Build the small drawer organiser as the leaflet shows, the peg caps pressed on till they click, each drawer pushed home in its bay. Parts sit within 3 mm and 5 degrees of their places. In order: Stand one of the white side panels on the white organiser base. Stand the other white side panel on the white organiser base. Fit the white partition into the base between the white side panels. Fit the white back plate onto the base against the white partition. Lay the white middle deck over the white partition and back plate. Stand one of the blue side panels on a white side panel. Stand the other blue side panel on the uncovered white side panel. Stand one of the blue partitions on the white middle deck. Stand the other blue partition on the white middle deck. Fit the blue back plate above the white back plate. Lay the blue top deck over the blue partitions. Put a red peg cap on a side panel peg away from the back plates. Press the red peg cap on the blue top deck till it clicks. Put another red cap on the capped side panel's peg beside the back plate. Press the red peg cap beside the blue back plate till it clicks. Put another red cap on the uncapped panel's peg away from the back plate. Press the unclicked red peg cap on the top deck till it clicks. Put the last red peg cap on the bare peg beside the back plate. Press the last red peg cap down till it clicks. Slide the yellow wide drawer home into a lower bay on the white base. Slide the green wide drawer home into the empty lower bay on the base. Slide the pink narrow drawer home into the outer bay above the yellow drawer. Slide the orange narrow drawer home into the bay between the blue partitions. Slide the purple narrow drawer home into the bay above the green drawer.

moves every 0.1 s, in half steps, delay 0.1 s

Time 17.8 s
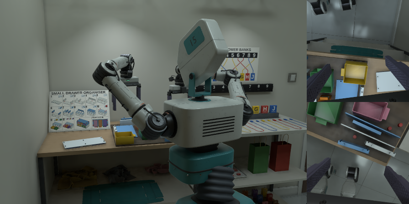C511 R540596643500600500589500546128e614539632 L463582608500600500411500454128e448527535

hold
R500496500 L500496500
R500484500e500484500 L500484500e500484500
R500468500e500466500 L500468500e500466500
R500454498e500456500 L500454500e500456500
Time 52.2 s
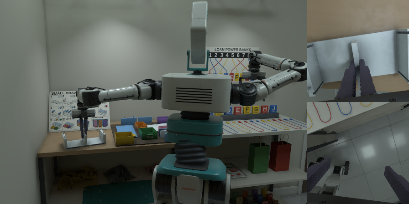C511 R651575649500600500596500474128e683526583 L396632632500600500591500542009e426558563

L500512500
hold
hold
L500508500
hold
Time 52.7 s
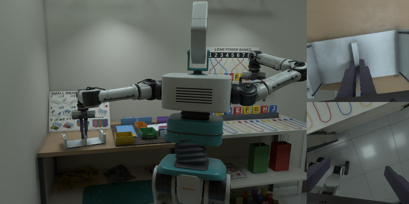C511 R651575648500600500596500474128e683526583 L396633632500600500591500542009e426558563

L500508500500500500513
hold
hold
hold
L500498500
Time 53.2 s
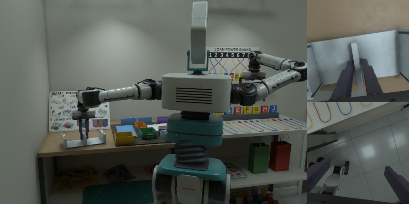C511 R651575649500600500596500474128e683526583 L396634632500600500591500542022e426559563

L500482498
L500466500500500500489
L502448500e500492498
L507440504500504500500e500492498
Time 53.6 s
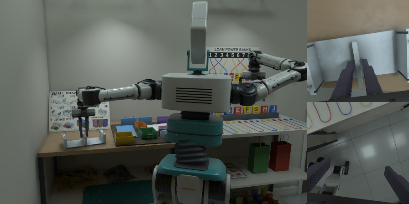C511 R651575649500600500596500474128e683526583 L397627632500600500591500542022e426557562

L530446511500512500500e500492498
L557462519500520500500e500494498
L580480526498528500500e497494505
L596496529498534500500e495500511
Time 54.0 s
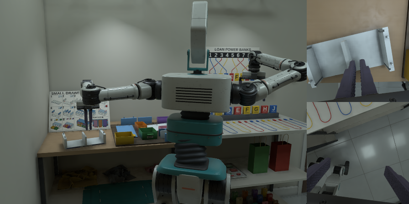C511 R651575649500600500596500473128e683526583 L408618636499600500596501528011e426555562

L601502532500536498500e492502517
L601502534500536498500e489496522
L603502533498536498500e484502533
L603500533500536498500e484498544
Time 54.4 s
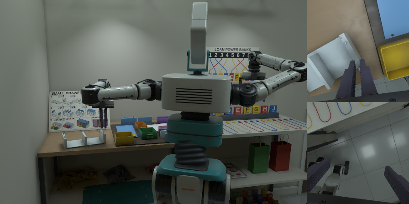C511 R651575649500600500596500474128e683526583 L427618642499600500600501505011e424556566

L602504530500536498500e483500550
L602502530500536498500e482494564
L604502529500536498500e484500574
L604500529500536498500
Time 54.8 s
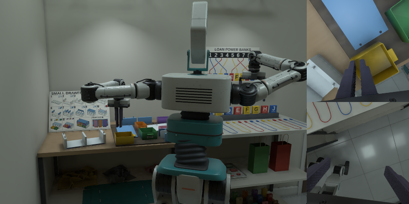C511 R651575649500600500596500474128e683526583 L453619649499600500597501474011e420555582

L603502527500536498500
L606504523500536498500
L606502523500536498500
L604500521500536500500
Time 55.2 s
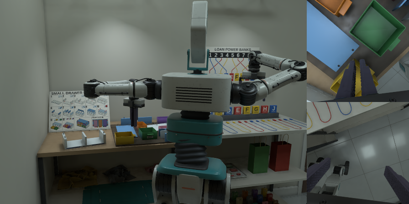C511 R651575649500600500596500473128e683525583 L476619654500600500586500448011e419553605

L604500521500536500500
L606500519500536498500
L607502517500536498500
L607502515500536498500
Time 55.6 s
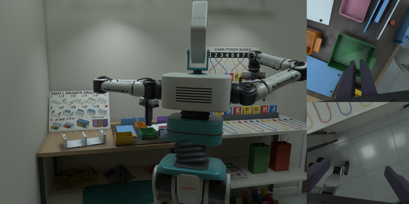C511 R651575649500600500596500474128e683525583 L499620658499600500568501427011e428551633

L608502513500536498500e579492607
L606502513500536498500
L606500513500536498500
L606500511498536498500
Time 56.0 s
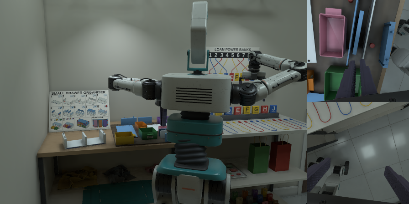C511 R651575649500600500596500474128e683526583 L522620661499600500546500411011e448550656

L604502512500536498500
L596506511500532498500
L570514507500522498500e571500532
L538518504500512498500
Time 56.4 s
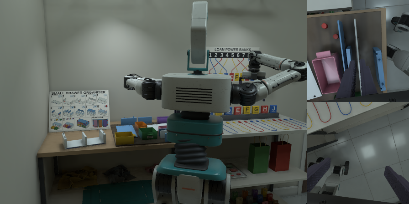C511 R651575649500600500596500474128e683526583 L542622663499600500525500403011e468550667

L514512503500506498500
hold
hold
L500500500
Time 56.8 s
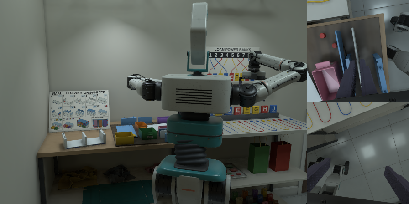C511 R651575649500600500596500474128e682527583 L544623663500600500522500402011e469551668

L500502500
L502508500
L502516500
L504528501
L504536501
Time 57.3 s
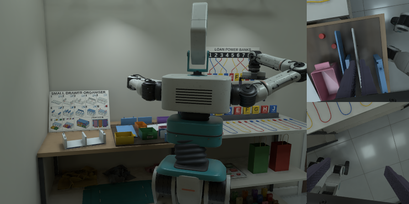C511 R651575649500600500596500474128e683527583 L545626663500600500522500402011e470553668

L502536500
L500532500
L500518500
L500506500
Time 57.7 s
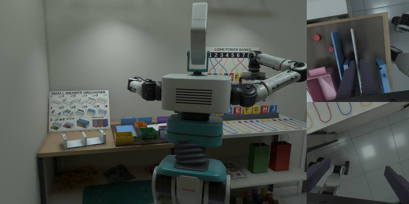C511 R651575649500600500596500474128e683527583 L545633663500600500522500402011e470556668

hold
L500500500500500500489
hold
hold
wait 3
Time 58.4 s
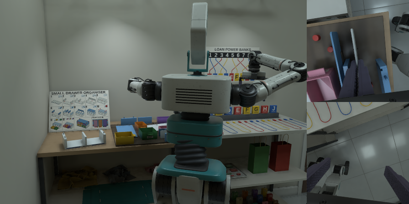C511 R651575649500600500596500474128e683527583 L545633663500600500522500402003e470556668

L500496500
L500482500
L496464499
L482442498
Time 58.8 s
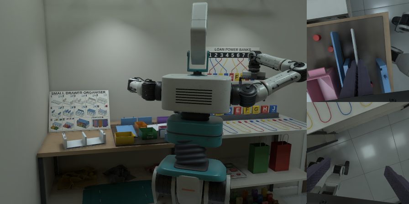C511 R651575649500600500596500474128e683527583 L545631663500600500522500402002e470554668

L464428496500498500500
L436434492
L410450489500496502500
L396468488500496502500
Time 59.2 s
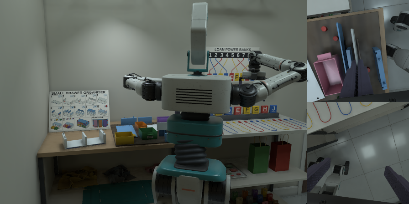C511 R651575649500600500596500474128e683527583 L534617662501600500523500403002e456549661

L392480489500496502500e398492422
L390490488500496502500
L388494486498494502500
L388498488
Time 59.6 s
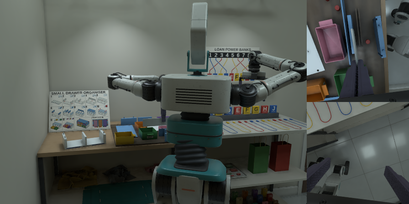C511 R651575649500600500596500474128e683527583 L511613660501600500526500404002e434549642

L390500488500496502500
L390502486500496502500
L388502488500494502500
L388502488
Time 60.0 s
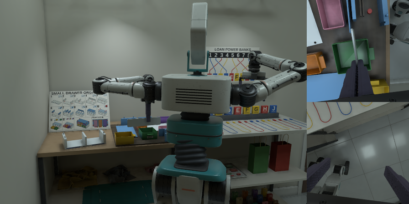C511 R651575649500600500596500474128e683527583 L487613657501600500530500404002e421553615

L388502488500496502500e485518390
L390502488500496502500e493520400
L390502488500496502500e499518410
L390502488500494502500e505510423
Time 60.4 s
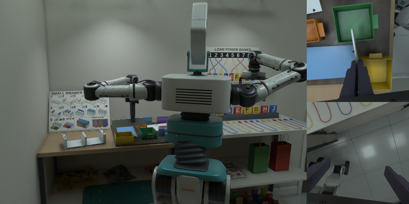C511 R651575649500600500596500474128e683527583 L465613655501600500532500405002e419557596

L390502486e508510434
L390500488500496502500e508506444
L392502489502496502500e509500459
L394502489500496502500e506484462
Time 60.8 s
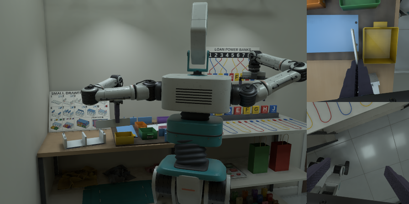C511 R651575649500600500596500474128e683527583 L438613652501600500536499407002e420559579

L396502490500496502500
L396502490500496502500
L400504490502496502500
L404506491502496502500e500498500
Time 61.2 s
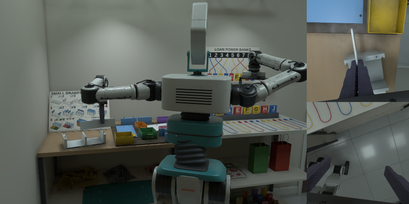C511 R651575649500600500596500474128e683527583 L415614649501600500539499408002e421556575

L410508492500496502500e499504506
L429512495
L452514496500498502500
L476508499
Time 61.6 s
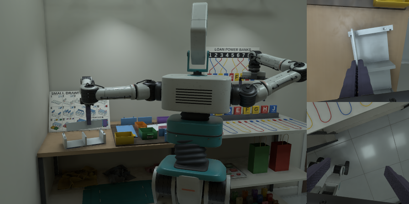C511 R651575649500600500596500474128e683527583 L398616647501600500541499409002e421556577

hold
L502500500
hold
hold
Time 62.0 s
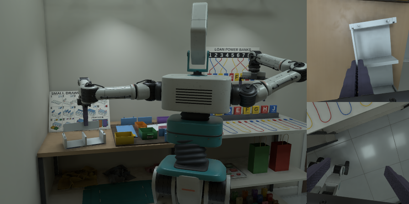C511 R651575649500600500596500474128e683527583 L396617647500600500542500409002e421556577

hold
L500508502
L498516502
L498520502500500502500
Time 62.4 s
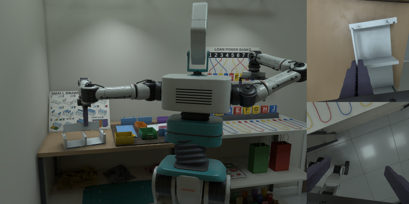C511 R651575649500600500596500474128e683527583 L396618647500600500542500409002e421556577

L500520500
L500524500
L500530500
L500538500e500510502
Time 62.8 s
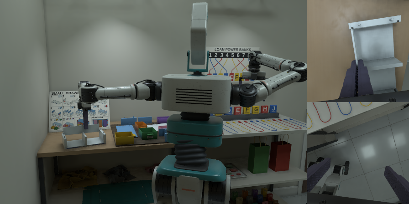C511 R651575649500600500596500474128e683527583 L396624648500600500542500409002e421556577

L500542500e500512502
L500538500e500508502
L498530500e500504502
L498518500
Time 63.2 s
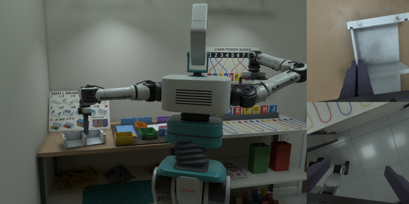C511 R651575649500600500596500474128e682527583 L396632648500600500542500409002e421558577

hold
hold
L498506500500500500513
hold
hold
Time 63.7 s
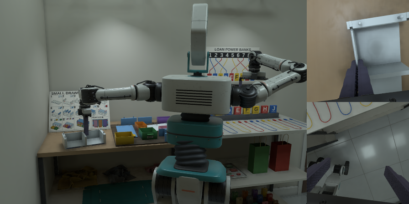C511 R651575649500600500596500474128e682527583 L396632648500600500542500409002e421558577

hold
L500498500
L500482498
L502466498500500500540
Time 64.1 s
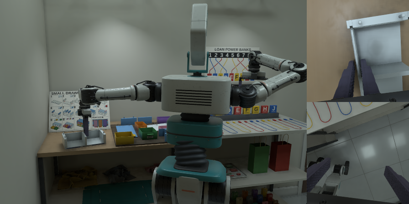C511 R651575649500600500596500474128e682527583 L395633648500600500542500409015e421558577

L503448503500500500540
L511438506500500500540
L537450520500500500540e498498508
L564468534500500500540e497506516
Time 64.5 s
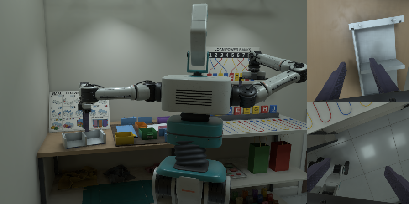C511 R651575649500600500596500474128e682527583 L397621648500600500542500409055e421556577

L582486545502502500540
L592498549502502500540
L596504550502500500540
L597502552502500498533
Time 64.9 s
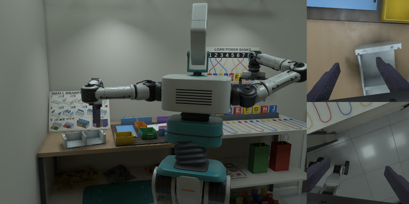C511 R651575649500600500596500474128e682527583 L413619657499600501541502409095e420556581

L597502552502502498500e494502556
L595502552e495504560
L593502551502500498500e498500567
L595502552502500498500e501496572
